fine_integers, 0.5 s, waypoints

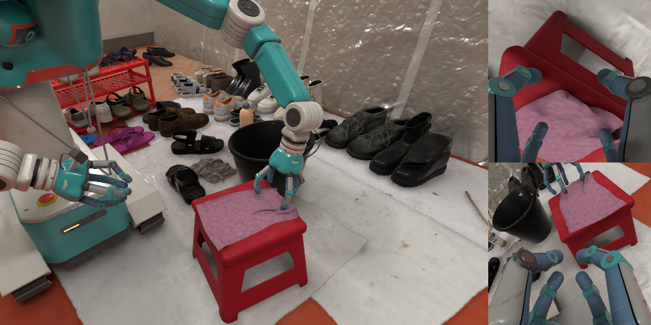R 394 78 338, 26 81 -52, 13 -57 -82, 25, tips 0 -19 123, 19 0 123, 0 19 124, -19 0 123. L 533 404 230, -12 -24 -96, 46 85 -27, 81, tips 0 48 123, 48 0 123, 0 -47 123, -61 0 122. Camera 942 -55 740, -63 54 -56, 66 75 -2
39440,7764,33757,-21420,114,-3570,2476,0,-1875,12321,1906,0,12333,0,1941,12355,-1897,0,12324,53331,40367,23043,-7446,-29587,4041,8125,0,4763,12311,4803,0,12271,0,-4702,12299,-6096,0,12192

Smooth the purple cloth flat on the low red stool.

39455,7773,33741,-21423,114,-3568,2443,0,-1878,12340,1895,0,12336,0,1973,12374,-1919,0,12307,52515,40472,22575,-7015,-29935,4144,8187,0,4785,12310,4793,0,12326,0,-4747,12298,-4862,0,12303
